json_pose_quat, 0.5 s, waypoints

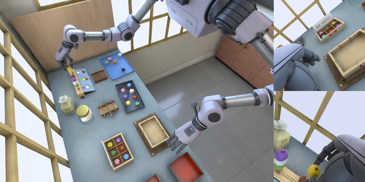R 673 -290 961, -1 13 -99, 100 9 0, 13, tips 15 26 125, 22 63 126, 5 45 63, -12 42 56, -28 39 51. L 307 399 907, 0 0 -100, -100 0 0, 96, tips 15 12 123, 26 -105 124, 5 -106 125, -16 -106 122, -40 -102 103. Base. Camera 598 536 1654, -26 -53 -81, -88 47 -2
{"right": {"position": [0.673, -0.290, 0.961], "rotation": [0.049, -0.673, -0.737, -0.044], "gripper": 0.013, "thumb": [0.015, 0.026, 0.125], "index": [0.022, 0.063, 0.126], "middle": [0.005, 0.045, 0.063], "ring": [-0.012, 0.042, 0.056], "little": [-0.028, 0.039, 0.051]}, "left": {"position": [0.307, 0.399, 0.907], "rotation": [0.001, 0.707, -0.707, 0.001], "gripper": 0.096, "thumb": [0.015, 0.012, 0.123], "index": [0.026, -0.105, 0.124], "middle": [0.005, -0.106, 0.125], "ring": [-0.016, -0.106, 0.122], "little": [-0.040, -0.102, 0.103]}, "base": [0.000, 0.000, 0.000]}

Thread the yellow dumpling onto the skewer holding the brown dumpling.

{"right": {"position": [0.673, -0.289, 0.916], "rotation": [0.049, -0.673, -0.737, -0.045], "gripper": 0.000, "thumb": [0.018, 0.039, 0.121], "index": [0.021, 0.050, 0.122], "little": [-0.027, 0.039, 0.051]}, "left": {"position": [0.307, 0.399, 0.906]}}
